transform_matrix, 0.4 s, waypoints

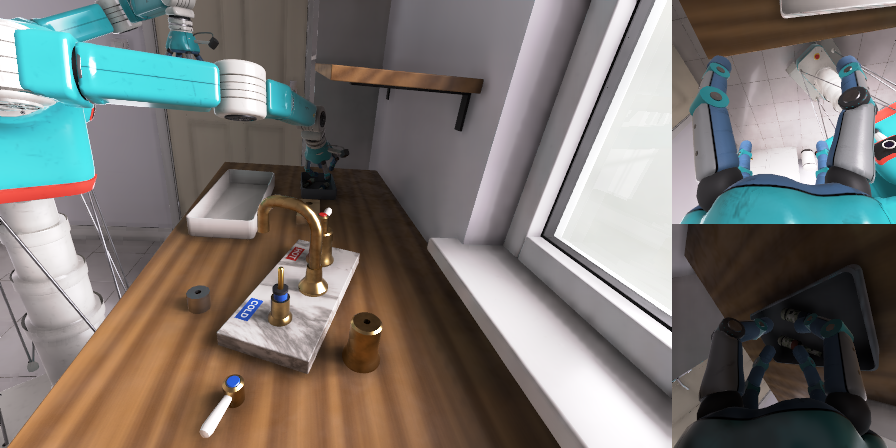R 711 -208 74, 51 26 -82, -82 42 -38, 36, tips 0 -25 123, 24 0 123, 0 24 123, -24 0 123. L 413 74 298, 0 0 -100, 0 -100 0, 126, tips 0 73 123, 73 0 123, 0 -73 123, -73 0 123. Base. Camera 46 -966 379, 63 64 -44, 74 -67 9
right matrix: -0.246 -0.825 0.509 0.711 -0.867 0.422 0.265 -0.208 -0.434 -0.376 -0.819 0.074; gripper: 0.036; thumb: 0.000 -0.025 0.123; index: 0.024 0.000 0.123; middle: 0.000 0.024 0.123; ring: -0.024 0.000 0.123
left matrix: 1.000 -0.001 -0.002 0.413 -0.001 -1.000 0.000 0.074 -0.002 0.000 -1.000 0.298; gripper: 0.126; thumb: 0.000 0.073 0.123; index: 0.073 0.000 0.123; middle: 0.000 -0.073 0.123; ring: -0.073 0.000 0.123
base: 0.000 0.000 0.000

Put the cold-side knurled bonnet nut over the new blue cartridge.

right matrix: -0.281 -0.833 0.477 0.663 -0.865 0.435 0.250 -0.233 -0.415 -0.342 -0.843 0.116; gripper: 0.056; thumb: 0.000 -0.035 0.123; index: 0.035 0.000 0.123; middle: 0.000 0.035 0.123; ring: -0.035 0.000 0.123
left matrix: 1.000 -0.001 -0.001 0.413 -0.001 -1.000 0.000 0.074 -0.001 0.000 -1.000 0.298
